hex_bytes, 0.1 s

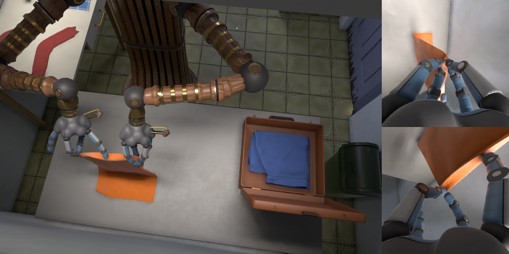R -484 1143 304, -8 80 -60, -10 -60 -79, 0, tips 0 -11 175, 116 0 177, 0 8 173, -115 0 177. L -235 1145 270, -8 80 -60, 67 -40 -63, 0, tips 0 11 182, 13 -1 181, 1 -8 183, -13 5 181. Base. Camera 1477, -2 94 34, 100 2 0

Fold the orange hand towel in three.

8037298178257FC802FFF80080080080080080080080080080080080089976F807802813809FFF800800800800800800800800800800800800800800800
